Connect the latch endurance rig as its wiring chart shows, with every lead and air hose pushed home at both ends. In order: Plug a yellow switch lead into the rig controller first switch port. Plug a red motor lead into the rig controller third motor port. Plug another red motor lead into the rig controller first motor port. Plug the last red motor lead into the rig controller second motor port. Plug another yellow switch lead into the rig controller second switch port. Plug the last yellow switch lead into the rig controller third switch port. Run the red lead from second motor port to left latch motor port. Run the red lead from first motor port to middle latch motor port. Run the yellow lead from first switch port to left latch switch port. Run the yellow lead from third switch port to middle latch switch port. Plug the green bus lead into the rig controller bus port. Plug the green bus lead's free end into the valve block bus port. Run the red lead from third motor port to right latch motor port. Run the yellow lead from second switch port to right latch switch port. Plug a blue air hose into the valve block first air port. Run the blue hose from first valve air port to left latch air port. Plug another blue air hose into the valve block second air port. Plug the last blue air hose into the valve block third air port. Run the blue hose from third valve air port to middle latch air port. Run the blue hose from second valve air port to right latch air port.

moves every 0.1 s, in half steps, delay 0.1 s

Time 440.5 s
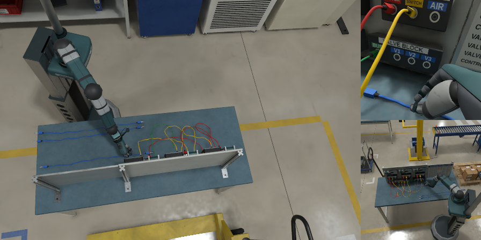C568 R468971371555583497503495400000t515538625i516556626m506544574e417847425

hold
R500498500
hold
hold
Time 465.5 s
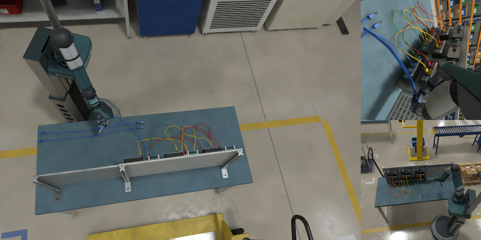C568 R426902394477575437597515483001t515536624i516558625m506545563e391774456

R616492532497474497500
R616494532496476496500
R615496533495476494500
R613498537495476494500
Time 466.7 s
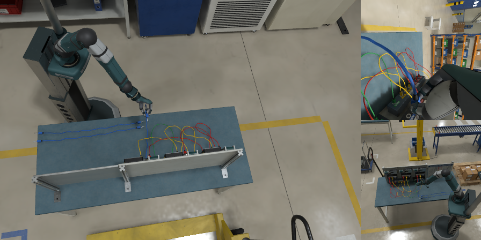C568 R494899417513572431595512530001t515536624i516558625m506545563e417783466

R579500542499486499500
R547500527
R518498513
Rt507533483
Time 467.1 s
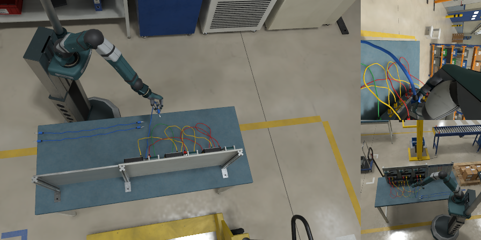C568 R510899424519571432592512538001t515536624i516558625m506545563e423788469

hold
hold
hold
hold
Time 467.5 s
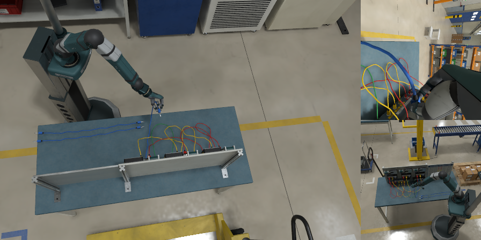C568 R510899425520571433591511539001t515536624i516558625m506545563e423788469

hold
R501500501
R501502501500500500500
hold
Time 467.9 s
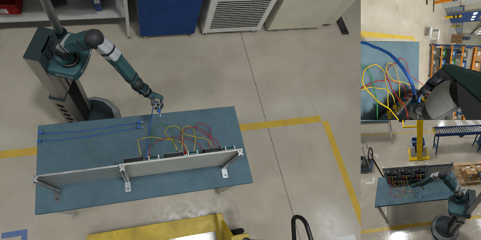C568 R511899425520571433591511539001t515536624i516558625m506545563e423788469

hold
hold
B504500500
B514500500
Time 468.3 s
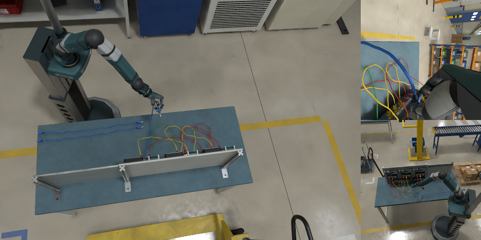C568 R511899425520571433591511539001t515536624i516558625m506545563e424788469

R503500500 B527500498
B539499492
B549499489
B557498490
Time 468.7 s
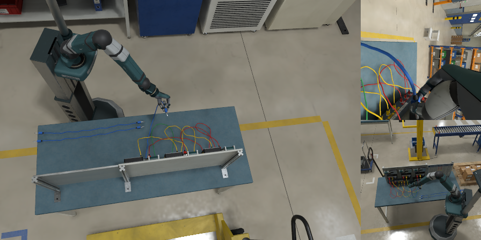C568 R524899425521571433591511540001t515536624i516558625m506545563e434788468

B562498492
B565498494
B565498496
B562498496
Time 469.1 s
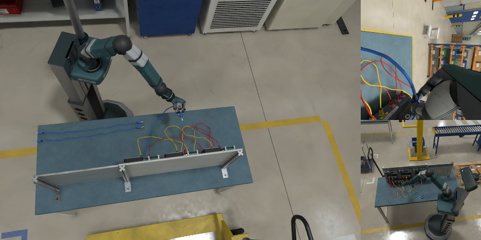C568 R549899419520571433591511539001t515536624i516558625m506545563e459788463

B556498498
B548498499
B538498501
B526498502
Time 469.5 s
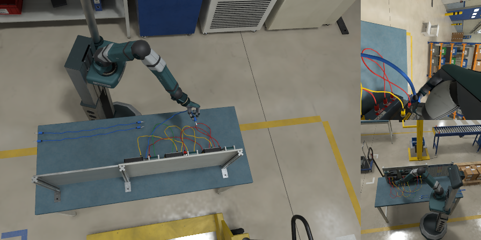C568 R571899412519571432592512538001t515536624i516558625m506545563e482788457

B513498503
hold
hold
hold
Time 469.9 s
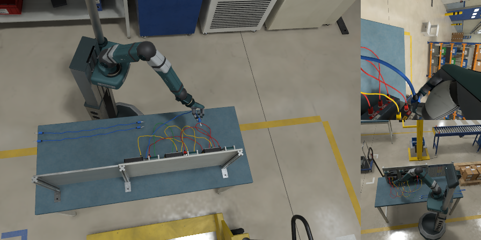C568 R576899412519571433592511538001t515536624i516558625m506545563e489788456

Rt508533484
hold
hold
hold
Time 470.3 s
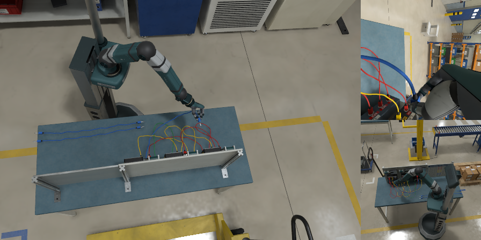C568 R576899412519571433592511539001t518536624i516558625m506545563e489788456

hold
hold
Rt503533484 B500500500
hold
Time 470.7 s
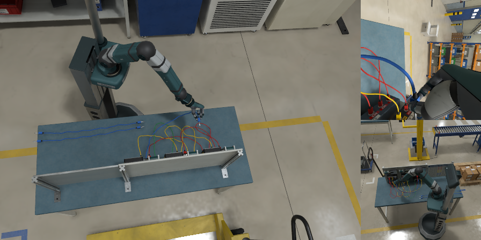C568 R576899412519571433592511538001t520536624i516558625m506545563e489788456

R500500500
R509518489
R519542474500502503500t502533484
R530564462500502506500
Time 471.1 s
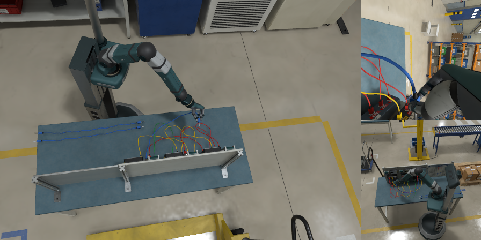C568 R577902411519571432592512538001t519536624i516558625m506545563e490789456

R536574453500502508500
R536578451498502507500
R533574450500502506500t501533484
R529562449500504503500
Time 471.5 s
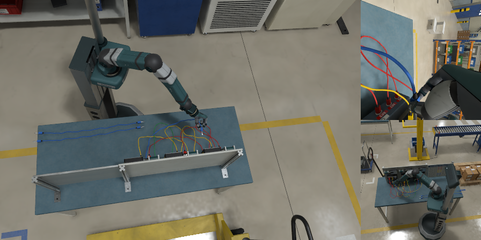C568 R584918400514572432591517537001t519536624i516558625m506545563e498803449

R524548446499504501500
R516536444500506500500
R511528447500506500500
R509524448500506500500
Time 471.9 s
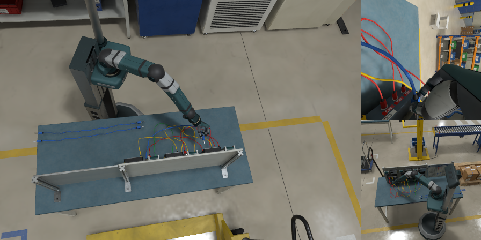C568 R588927389510572432593519533001t516536624i516558625m506545563e503818443

R509522448500506500500
R507514463
R502506485499502499500
hold
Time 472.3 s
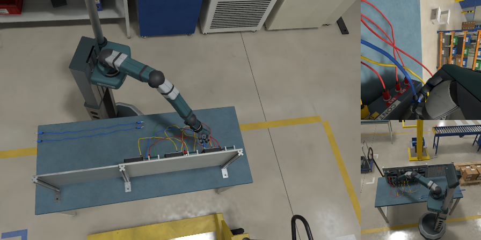C568 R590931380507572431594519530001t515536624i516558625m506545563e503827439

hold
hold
hold
hold
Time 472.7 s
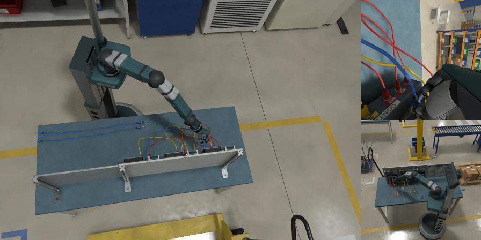C568 R589931380508572431594519530001t515536624i516558625m506545563e503827438

R501498499
hold
hold
hold
hold
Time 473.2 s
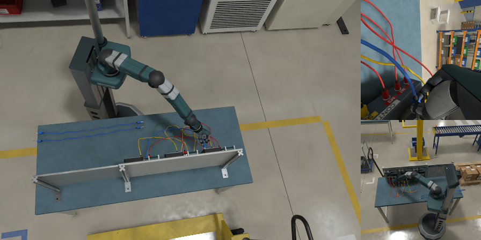C568 R590931379508572431594519530001t515536624i516558625m506545563e503827438

hold
R502498490504504502500
R504498480507508502500
R504498480506506503500
R502500485
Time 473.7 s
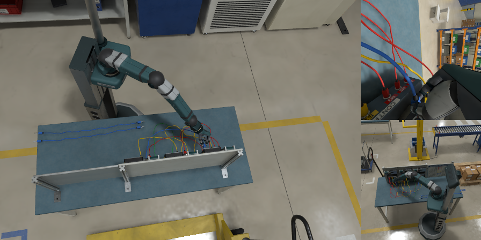C568 R590931377505574433594519528000t515536624i516558625m506545563e503828438

hold
R502500496
hold
hold
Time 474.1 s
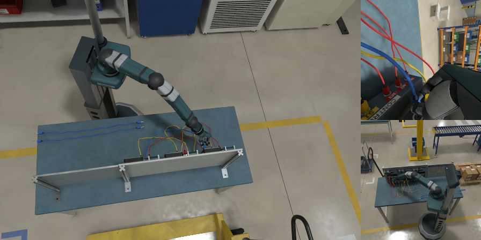C568 R590931375504574433594519527001t515536624i516558625m506545563e503830437

hold
R505500493501500504500
R505500485502500509500
R505500482502496511500
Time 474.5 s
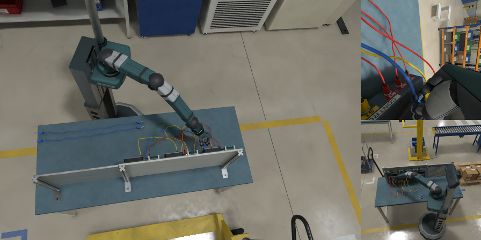C568 R590931374502575434594521527001t515536624i516558625m506545563e503830437

R505498482501494513500
R505498485500496508500
hold
hold
